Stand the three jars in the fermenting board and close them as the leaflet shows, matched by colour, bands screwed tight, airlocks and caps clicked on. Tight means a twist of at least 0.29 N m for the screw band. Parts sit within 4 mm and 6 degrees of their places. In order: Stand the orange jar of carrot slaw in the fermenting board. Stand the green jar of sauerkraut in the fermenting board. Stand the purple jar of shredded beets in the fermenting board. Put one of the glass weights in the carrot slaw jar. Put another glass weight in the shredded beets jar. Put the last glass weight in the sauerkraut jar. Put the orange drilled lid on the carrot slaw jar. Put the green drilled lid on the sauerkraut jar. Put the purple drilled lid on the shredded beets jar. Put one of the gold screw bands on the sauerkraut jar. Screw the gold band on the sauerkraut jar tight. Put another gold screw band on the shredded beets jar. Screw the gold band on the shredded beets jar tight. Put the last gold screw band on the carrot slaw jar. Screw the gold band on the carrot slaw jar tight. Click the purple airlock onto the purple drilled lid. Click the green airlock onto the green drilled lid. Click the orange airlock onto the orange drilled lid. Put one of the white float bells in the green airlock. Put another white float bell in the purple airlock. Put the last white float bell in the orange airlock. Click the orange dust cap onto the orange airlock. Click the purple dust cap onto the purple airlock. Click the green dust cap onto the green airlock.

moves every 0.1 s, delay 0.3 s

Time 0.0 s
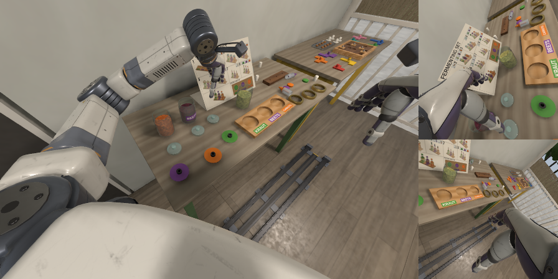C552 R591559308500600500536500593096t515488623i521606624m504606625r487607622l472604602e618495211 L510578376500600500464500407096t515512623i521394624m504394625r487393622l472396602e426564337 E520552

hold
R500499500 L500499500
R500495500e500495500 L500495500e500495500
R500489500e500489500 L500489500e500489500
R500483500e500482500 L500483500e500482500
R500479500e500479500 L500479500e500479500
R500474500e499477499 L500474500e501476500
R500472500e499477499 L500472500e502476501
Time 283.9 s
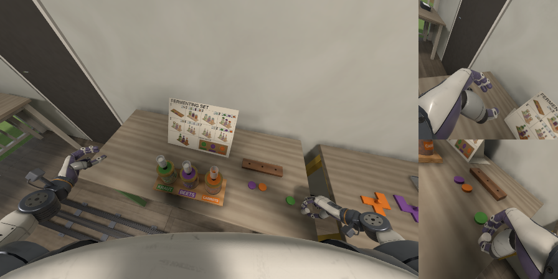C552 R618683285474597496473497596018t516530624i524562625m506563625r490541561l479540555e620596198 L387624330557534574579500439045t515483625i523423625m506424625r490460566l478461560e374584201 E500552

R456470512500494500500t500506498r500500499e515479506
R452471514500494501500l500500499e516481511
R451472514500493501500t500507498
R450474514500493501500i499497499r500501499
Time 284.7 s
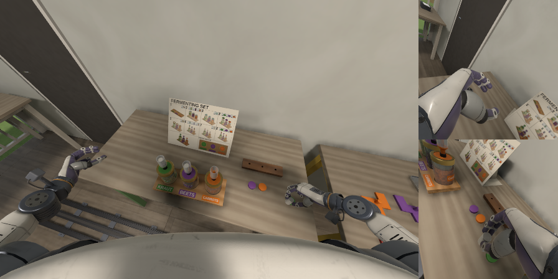C552 R586661294475597491458497591017t515531624i524562625m506564625r490542559l478540554e630583205 L387624330557534575579500439045t515483625i523423625m506424625r490460566l478461560e374584201 E500552

R451474514500493501500e498521528
R450474514500493501500e493529529
R450474514501494501500
R450474514501493500500
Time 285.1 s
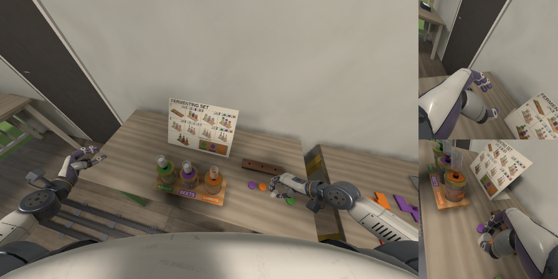C552 R569652299476597489451497587017t515530624i524562625m506564625r490542559l478540554e632588216 L387624330557534575579500439045t515483625i523423625m506424625r490460566l478461560e374584201 E500552

R450474514500493500500
R450474514500493500500
R449474514500494501500
R449474514500493501500
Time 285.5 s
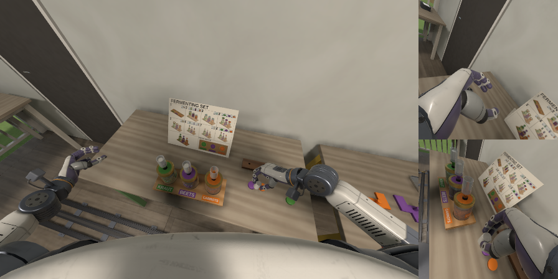C552 R549642305477597488443497582017t515530624i524562625m506564625r490542559l478540554e626602231 L387624330557534575579500439045t515483625i523423625m506424625r490460566l478461560e374584201 E500552

R450475514500493501500
R450477514500493500500e456523554
R450479514500493500500e453518551
R456487512500494500500e459512541
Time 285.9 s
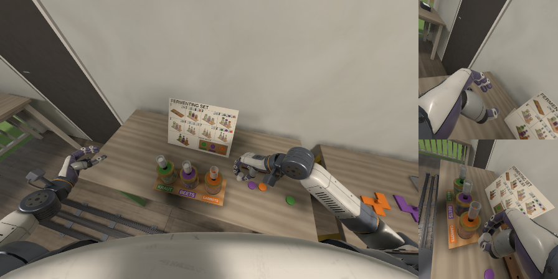C552 R527630311478596485435497576017t515530624i524562625m506564625r490542559l478540554e613615251 L387624330557534575579500439045t515483625i523423625m506424625r490460566l478461560e374584201 E500552

R468499509500496500500
R482506504500498501500
R493505501501499501500
R499501500
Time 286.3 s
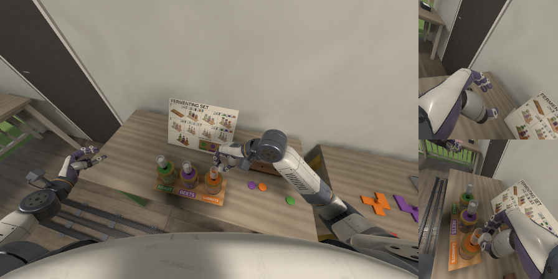C552 R510625316480597483429497570017t515530624i524562625m506564625r490542559l478540554e597620268 L387625329557534574579500439045t515483625i523423625m506424625r490460566l478461560e375584201 E500552

hold
hold
hold
hold
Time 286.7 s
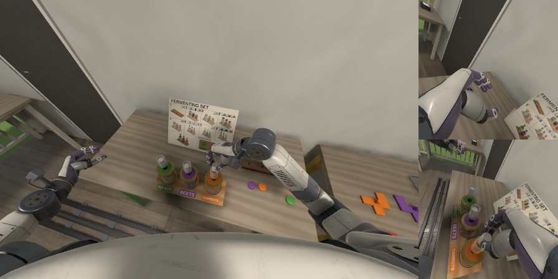C552 R508626316479597484428496569017t515530624i524562625m506564625r490542559l478540554e595621268 L387624330557534574579500439045t515483625i523423625m506424625r490460566l478461560e374584201 E500552

R499507499502500498500
R499514499503500496500
R499519498
R499518498
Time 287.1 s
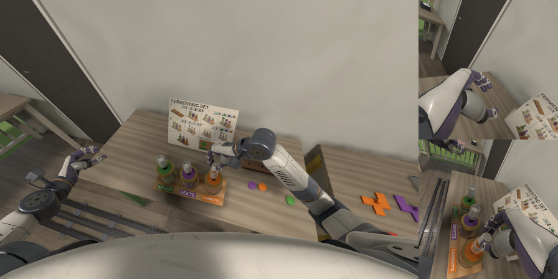C552 R508626317479597484428496569017t515530624i524562625m506564625r490542559l478540554e596621268 L387625330557534574579500439045t515483625i523423625m506424625r490460566l478461560e375584201 E500552

R500512499
R500505499
hold
hold
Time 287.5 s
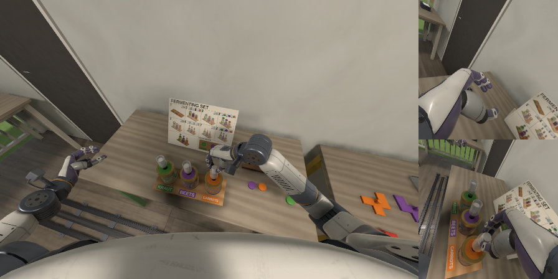C552 R507633316483598486428497569017t515530624i524562625m506564625r490542559l478540554e596622265 L387624330557534574579500439045t515483625i523423625m506424625r490460566l478461560e375584201 E500552

Rt500503500i500498500m500498500
Rt500501500i500500501m500500501
Rt500498500i500502500m500502500
Rt500496500i500505500m500505500
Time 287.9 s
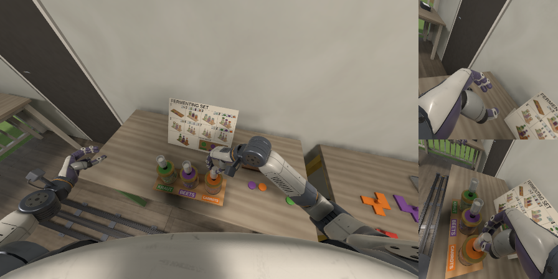C552 R507634316483598486428497569017t515530624i524562625m506563625r490542559l478540554e596622265 L387624330557534574579500439045t515483625i523423625m506424625r490460566l478461560e374584201 E500552

Rt500492499i500509499m500510499r500499502l500500501
Ri500508500m500511500r500498503l500500502
Rm500509500r500499505
Rt500498500m500502500l500500502
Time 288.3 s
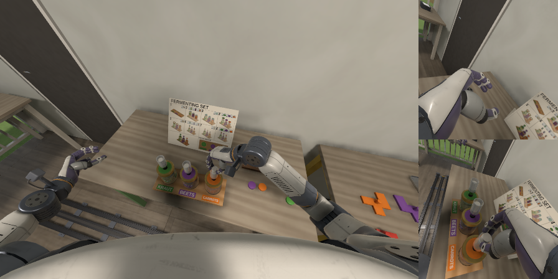C552 R507634316483598486428497569026t515526625i524567625m506567625r490542560l478540554e596622265 L387624330557534575579500439045t515483625i523423625m506424625r490460566l478461560e374584201 E500552

R500500500m500498500r500500502
Rr500500502l500500502
hold
hold
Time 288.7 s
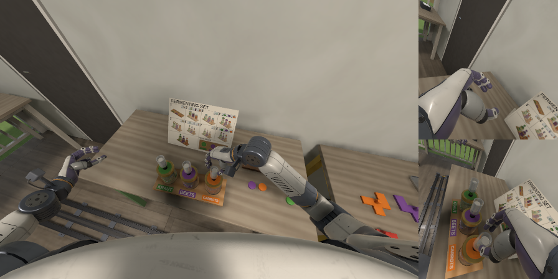C552 R507634316483598486428497569037t515521624i524572625m506575625r490540564l478540556e596622265 L387624330557534574579500439045t515483625i523423625m506424625r490460566l478461560e375584201 E500552

R505495497502500498500l500500501
R512490493504500495500l501499502
R521491488507500492500
R527497485508500490500
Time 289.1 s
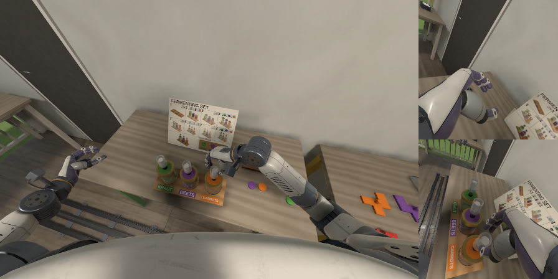C552 R509633315484598488428497569037t515521624i524572625m506573625r490540566l478540558e596622265 L387625329557534574579500439045t515483625i523423625m506424625r490460566l478461560e375584201 E500552

R528502484508500490500
R524502486507500491500
R514501492
hold
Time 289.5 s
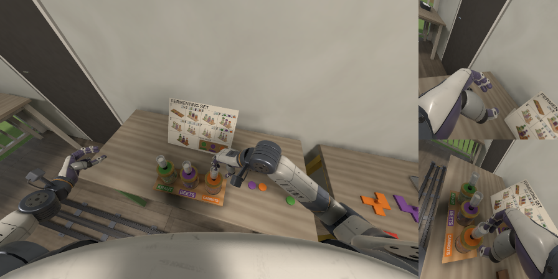C552 R519632310497600498428499569037t515521624i524572625m506573625r490540566l479539560e604619261 L387624330557534574579500439045t515483625i523423625m506424625r490460566l478461560e374584201 E500552

hold
hold
hold
Rt505502501i500505500
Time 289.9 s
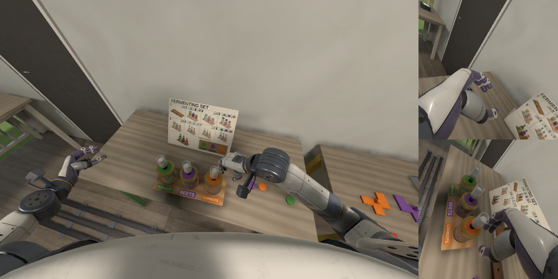C552 R521632309500600500428500569037t515521624i524572625m506573625r490540566l479539560e607618259 L387624330557534575579500439045t515483625i523423625m506424625r490460566l478461560e375584201 E500552

Rt528515498i502523499m500513503r500499505l500500501
Rt548536486i502545492m500539502r498509534l499500514
Rt547554469i503560476m499559492r493551554l492521540
Rt522562457i501547474m498560479r493595532l483564537
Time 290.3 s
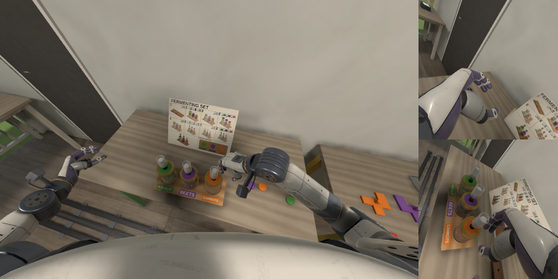C552 R521632309500600500428500569040t532528625i525586626m506580627r490539569l479539561e607618259 L387624330557534574579500439045t515483625i523423625m506424625r490460566l478461560e374584201 E500552

Rt496552461m498537481r495590502l479578513
Rt485531477i500509491r498556478l484560488
Rt488512492i500502498m500502498
Rt494498506i501493507m500479512r500497502l499505495
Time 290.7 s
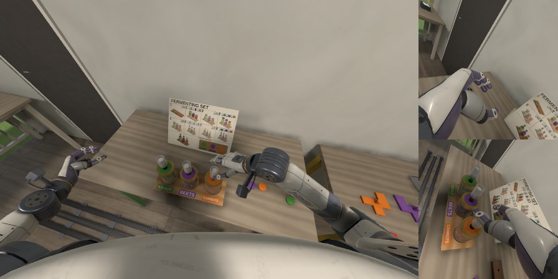C552 R521632309500600500428500569031t566597577i526641600m504645610r483632610l460606599e607618259 L387624330557534574579500439045t515483625i523423625m506424625r490460566l478461560e375584201 E500552

Rt493488514i502485514m500424512r503447520l504477513
Rt486482517i502475519m501398475r506403496l514435508
Rt479481514i502480513m501422442r507409455l520421474
Rt483489505m501468445r501450441l515445453
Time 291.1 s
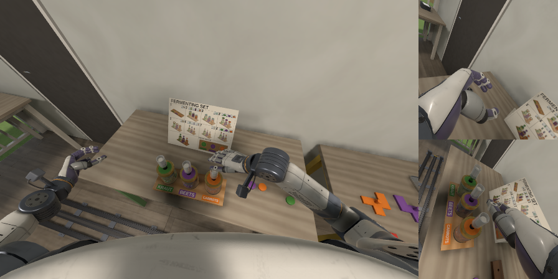C552 R521632309500600500428500569013t555599581i528635606m504618624r483627612l458614593e607618259 L387624330557534574579500439045t515483625i523423625m506424625r490460566l478461560e374584201 E500552

Rt489493502i500491504r500490462l508482461
Rt496498500m500501493r501501486l503500485
Rt500497502m500500497r500501494l501501495
R501504499t501498501r501500498l501500498
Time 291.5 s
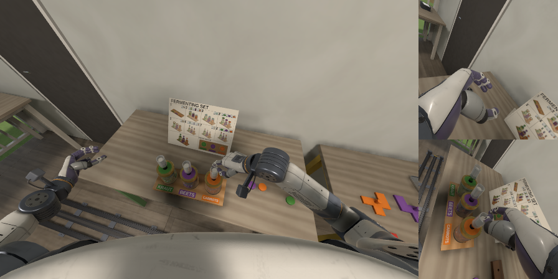C552 R521632309500600500428500569000t534581594i529615619m505540567r490537564l477536560e607618259 L387624330557534574579500439045t515483625i523423625m506424625r490460566l478461560e374584201 E500552

R502511497r500500499l500500498
R502515497500500499500t499499500l500500498
R502515498r500500499
R501513499l500501499
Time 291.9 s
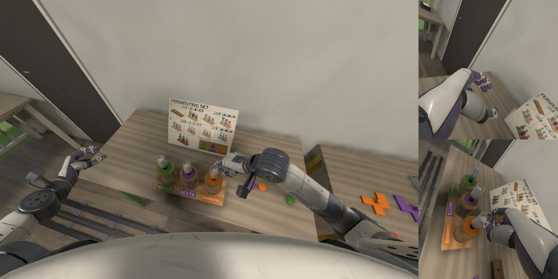C552 R522634308500600500428500569000t533578595i529610621m505540564r490538559l478537556e607618257 L387624329557534574579500439045t515483625i523423625m506424625r490460566l478461560e375584201 E500552

R500511500
R500507500
R500504499
R500503498
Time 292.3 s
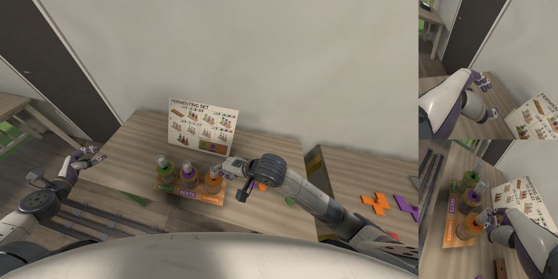C552 R522639308500600501428500569000t532578595i529611621m505540564r490538559l478538554e608618254 L387624330557534574579500439045t515483625i523423625m506424625r490460566l478461560e374584201 E500552

R499503497i500498501
R498503497
Ri501497501
R499495499i501496502
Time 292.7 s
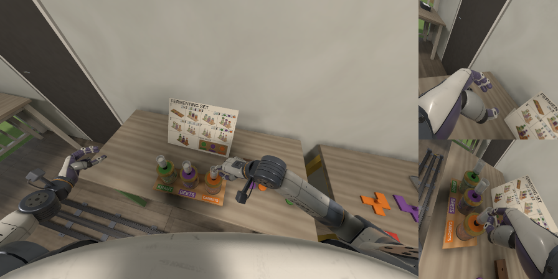C552 R522639307500600501428499569000t532578595i528612620m505540564r490538559l478538554e608618253 L387624330557534574579500439045t515483625i523423625m506424625r490460566l478461560e374584201 E500552

R500481499
R500476500i501496501
R500484500i500500499
Ri500502499
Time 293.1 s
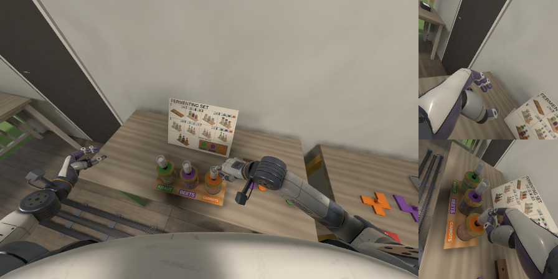C552 R522636307500600501428500569000t532578595i529609622m505540564r490538559l478538554e608618255 L387624330557534575579500439045t515483625i523423625m506424625r490460566l478461560e374584201 E500552

hold
hold
Rt500498502m500500501
Rt499484516i498499501m500498512r500500501
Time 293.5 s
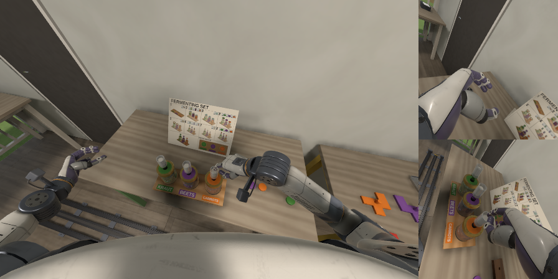C552 R522632307501600500428500569000t532578595i529610621m505540564r490538559l478538554e607618257 L387624330557534574579500439045t515483625i523423625m506424625r490460566l478461560e374584201 E500552

Rt494457529i497497502m500510540l501500501
Rt489432528i496495503m500541557r500501505l501500502
Rt487432515i496497502m501565547l501501504
Rt488449501i498498501m501557522
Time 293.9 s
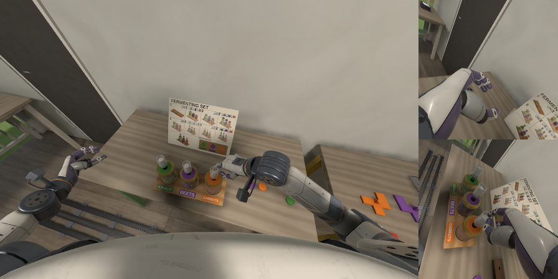C552 R522632307501600500428500569000t531563610i527609622m505538579r490538559l478538554e607618257 L387624330557534574579500439045t515483625i523423625m506424625r490460566l478461560e375584201 E500552

Rt492472496l500501503
Rm500511499r500501501
Rr500501501
Rr500501501
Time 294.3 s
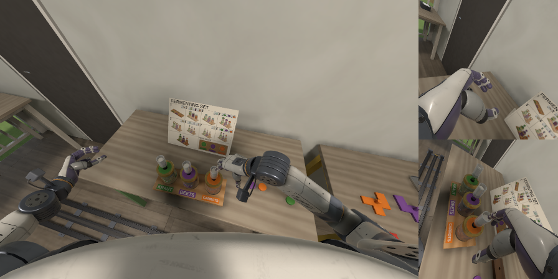C552 R522632307501600500428500569096t517493625i524606624m506603626r490539564l479539558e607618258 L387624330557534574579500439045t515483625i523423625m506424625r490460566l478461560e374584201 E500552

R502500501t500509501i500486501m500491500r500501502
R508498502500501500500t500516501i500484501m500488500
R518502503500502500500t500515501i500486501m500489500
R529514505500504501500t500512500i500489500m500489500
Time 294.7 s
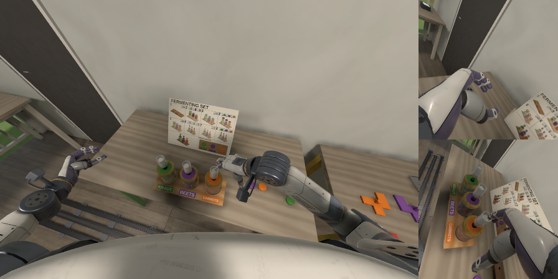C552 R522632307501600500428500569096t515490624i524602625m506605626r490540565l478539559e607618258 L387624330557534574579500439045t515483625i523423625m506424625r490460566l478461560e375584201 E500552

R537528506500505501500t500506500i500495500m500488500
R541535507500506501500t500507500i500496500m500489500
R540538508501506500500i500497500m500495500
R539539508501506500500t500502500i500498500m500500499
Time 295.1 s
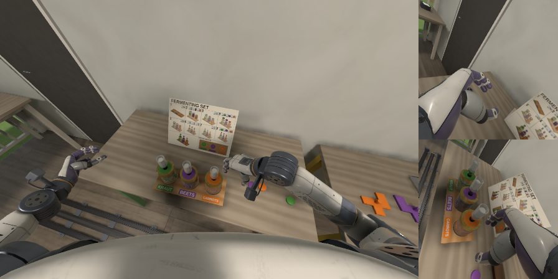C552 R532637308500600500431500572065t515507624i524585625m506589626r490540566l478539559e616612249 L387625329557534574579500439045t515483625i523423625m506424625r490460566l478461560e375584201 E500552

R539540508501506500500t500505500i500496500m500499500r500500498l500501498
R539539507500505500500t500501500i500499500r499500500l501500500
R539539507500505500500t499500500
R539540507500505500500t500498500i500501500r500500501l500500501
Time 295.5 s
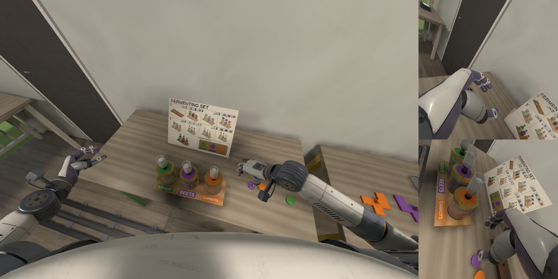C552 R549654312500600501438499578055t515513625i524581625m506583625r490540565l478539558e625603238 L387624329557534574579500439045t515483625i523423625m506424625r490460566l478461560e375584201 E500552

R539539507501506500500
R537538507501506500500t500499500
R534535507501505500500
R528528505500504500500
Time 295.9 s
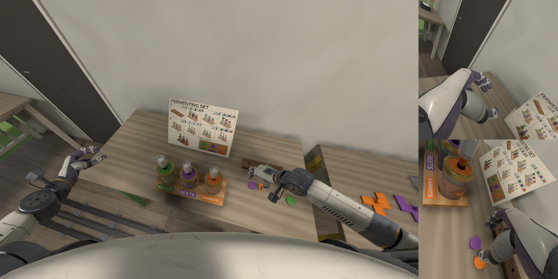C552 R563668314499600501442499582055t515512625i524582625m506582625r490540566l478539559e629598234 L387624330557534574579500439045t515483625i523423625m506424625r490460566l478461560e374584201 E500552

R520520504500503500500
R510510502
hold
hold
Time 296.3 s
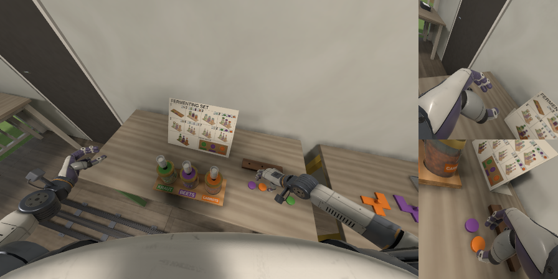C552 R575680316499600501448499585056t515511625i524582625m506582626r490540566l478539559e629598233 L387624330557534574579500439045t515483625i523423625m506424625r490460566l478461560e374584201 E500552

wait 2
R499511499
R499521499
R499526499
R500521500
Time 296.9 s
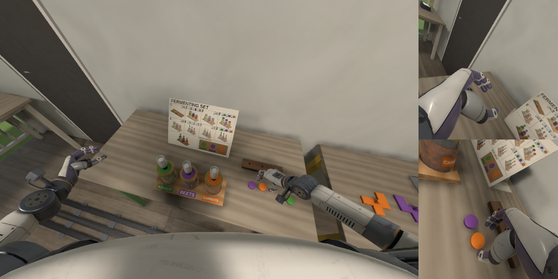C552 R575681316499600501448499585056t515511625i524582625m506582625r490540566l478539559e629598233 L387624330557534574579500439045t515483625i523423625m506424625r490460566l478461560e375584201 E500552

R500513500
hold
hold
hold
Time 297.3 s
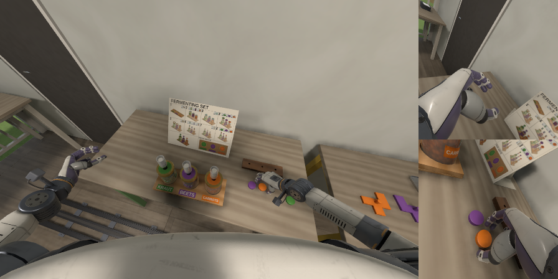C552 R575689316499600501448498585056t515511624i524582625m506582626r490540566l478539559e626603234 L387624330557534574579500439045t515483625i523423625m506424625r490460566l478461560e374584201 E500552

hold
Rt500512500i500488500m500488500
hold
R500502499501500501500i500488500m500488500
Rt500511500
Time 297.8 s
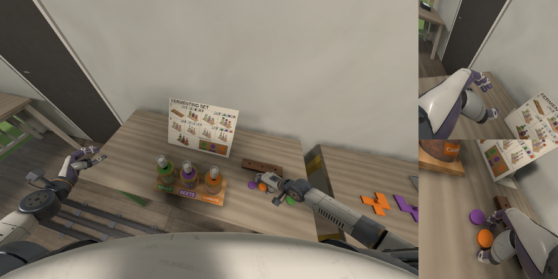C552 R575689316499600501448499585056t515511624i524582625m506582626r490540566l478539559e626603234 L387624330557534574579500439045t515483625i523423625m506424625r490460566l478461560e375584201 E500552

Rt501504499i500498499m500498499
Rt501508498i499497499m500497498r500500498l501500498
Rt501513497i499495498m500495497r500500497
Ri499495499l501500497
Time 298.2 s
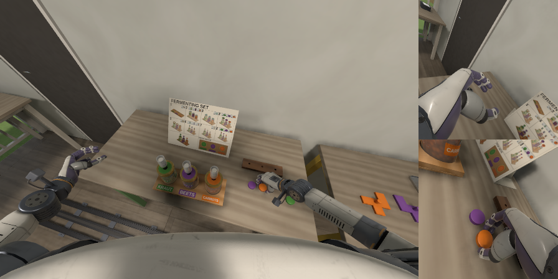C552 R575689316499600502448498585038t515517625i524570626m506570626r490540566l478539559e626602234 L387624330557534575579500439045t515483625i523423625m506424625r490460566l478461560e375584202 E500552

Rt501514498i499494499m500495499r500500497
Rr500500497l501500498
Rr500500497l500500498
Rm500495499r500500497l500500498
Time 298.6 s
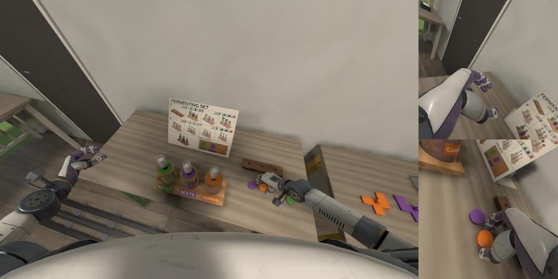C552 R575689316499600502448498585036t515518624i524569625m506569624r490540563l479539556e626602234 L387624330557534575579500439045t515483625i523423625m506424625r490460566l478461560e375584201 E500552

R498498500
R496489500500499500500r500501497l500501498
R489476500500496500500
R480465500500493500500
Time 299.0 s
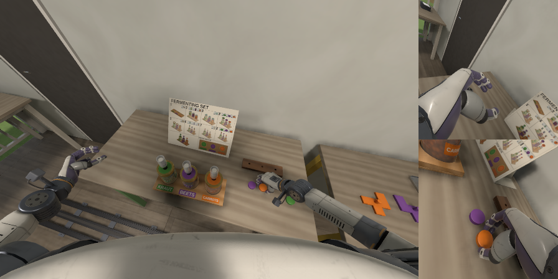C552 R575689316499600501448498585036t515518624i523569625m506569625r490540560l479540554e626602234 L387624330557534575579500439045t515483625i523423625m506424625r490460566l478461560e375584201 E500552

R470457500500490500500m500494498r500501499l500501498
R463455500500488500500e503496511
R460454501500486500500
R459456500500486501500r499501499
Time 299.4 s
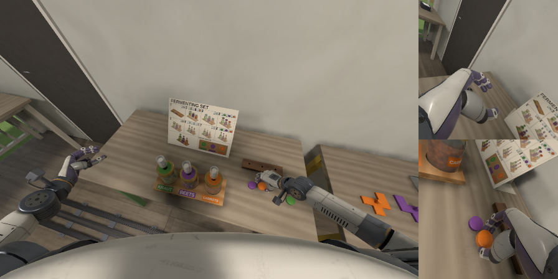C552 R567677316499600501441498581036t515518624i524569625m506569625r490541557l478541552e628599235 L387624330557534574579500439045t515483625i523423625m506424625r490460566l478461560e374584201 E500552

R459456500500486500500
R458457500499486500500
R457456500499486500500
R458457500500486500500
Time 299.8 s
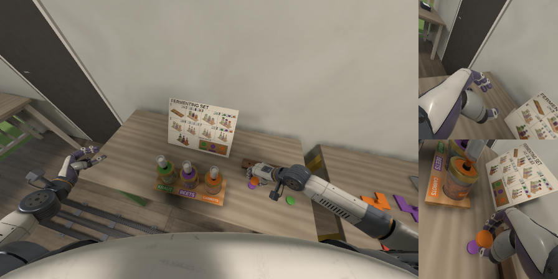C552 R552660316499600502427498568036t515518624i524569625m506569625r490542556l478541551e628599242 L387624330557534575579500439045t515483625i523423625m506424625r490460566l478461560e374584201 E500552

R458457500500486500500
R458457501500486501500
R457457501499486501500
R456459500499485500500
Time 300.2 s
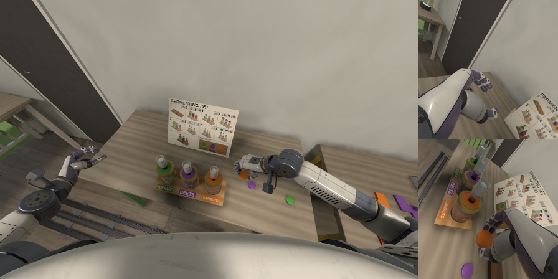C552 R535642316499600501415499553036t515518624i524569625m506569625r490542556l478541551e622604255 L387624330557534575579500439045t515483625i523423625m506424625r490460566l478461560e374584201 E500552

R454468500500484500500
R452482500500484500500
R461500500500487500500
R479517500
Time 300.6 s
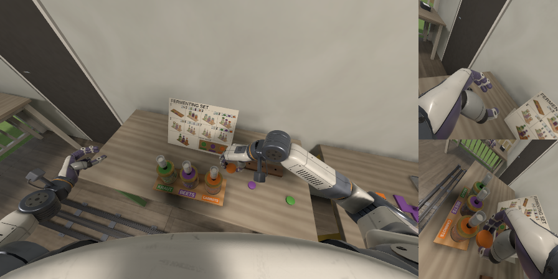C552 R520628316499600501407499537036t515518624i524569625m506569625r490542556l478541551e609608274 L387624330557534575579500439045t515483625i523423625m506424625r490460566l478461560e374584201 E500552

R494521500
R501514499500500501500
hold
hold
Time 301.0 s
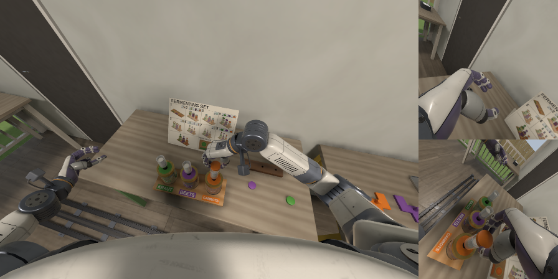C552 R507630317499600500403499523036t515518624i524569625m506569625r490542556l478541551e601611280 L387625329557534574579500439045t515483625i523423625m506424625r490460566l478461560e375584201 E500552

hold
hold
hold
R500502501497500499500
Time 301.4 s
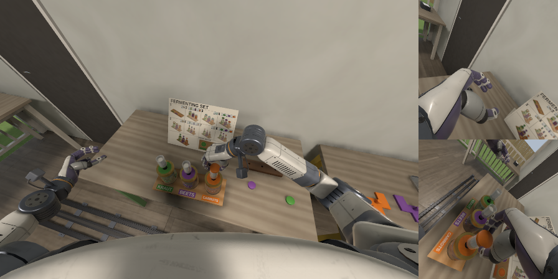C552 R507631316498600500403498523036t515518624i524569625m506569625r490542556l478541551e601611279 L387624330557534574579500439045t515483625i523423625m506424625r490460566l478461560e374584201 E500552

R499503503494500497500
R497504504492500496500
R496504504493500497500
R497504503496500498500t500513498i500494499r500501499
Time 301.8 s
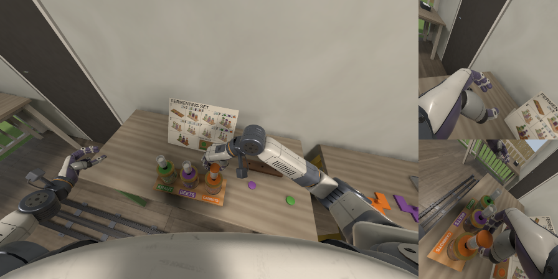C552 R507632317500600497403501523036t515518624i524569625m506569625r490542556l478541551e599611281 L387624330557534575579500439045t515483625i523423625m506424625r490460566l478461560e374584201 E500552

R499505500
R501504498
R502503497
R502501497503500502500
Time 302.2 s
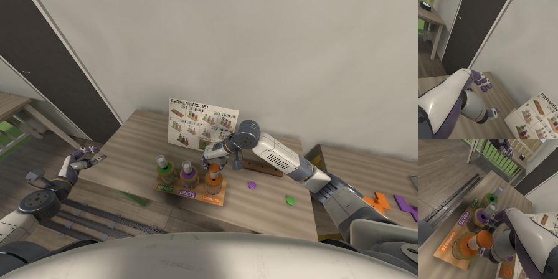C552 R506633317503599490403505523036t515518624i524569625m506569625r490542556l478541551e597611283 L387625329557534574579500439045t515483625i523423625m506424625r490460566l478461560e375584201 E500552

R501502497506500503500
R501502498508500504500
R501503498507500504500
R501501499505500503500
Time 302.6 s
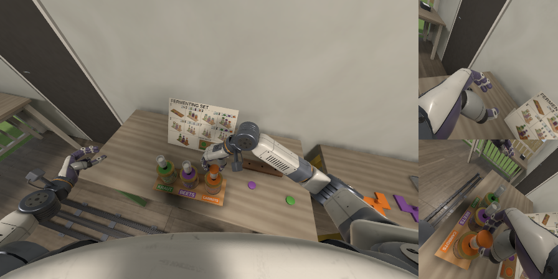C552 R507634317502600493403503523036t514518624i524569625m506569625r490543556l478541551e599612281 L387624329557534574579500439045t515483625i523423625m506424625r490460566l478461560e374584201 E500552

hold
hold
hold
R500503500t503522495i498489497m500490496r500500501l500500501
